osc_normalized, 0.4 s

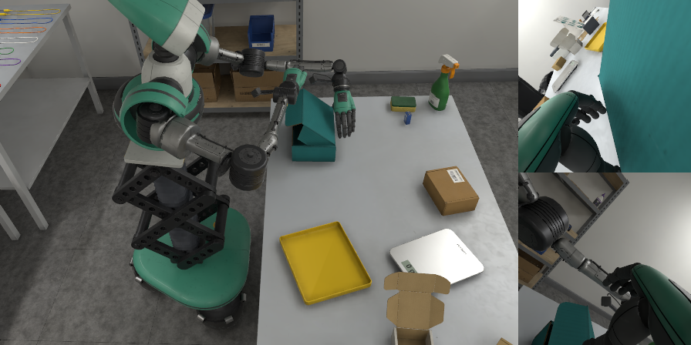R 431 172 983, 16 55 -82, 9 82 57, 83, tips 15 -2 124, 21 96 126, 4 96 125, -12 96 122, -28 97 106. L 605 163 804, 9 -17 -98, -1 99 -17, 83, tips 15 2 124, 21 -96 126, 4 -96 125, -13 -96 122, -27 -95 107. Base. Camera 440 -1217 1917, -8 71 -70, 100 5 -6

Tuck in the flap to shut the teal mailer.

[-0.033, 0.010, -0.214, 0.000, 0.000, 0.007, -0.73, 0.000, 0.000, 0.000, 0.000, 0.000, 0.000, 0.000, 0.000, 0.000, 0.000, 0.000, 0.000, 0.000, 0.000, 0.000, -0.045, 0.016, 0.003, 0.000, 0.001, 0.007, -0.72, 0.000, 0.000, 0.000, 0.000, 0.000, 0.000, 0.000, 0.000, 0.000, 0.000, 0.000, 0.000, 0.000, 0.000, 0.000, 0.000, 0.000, 0.000]
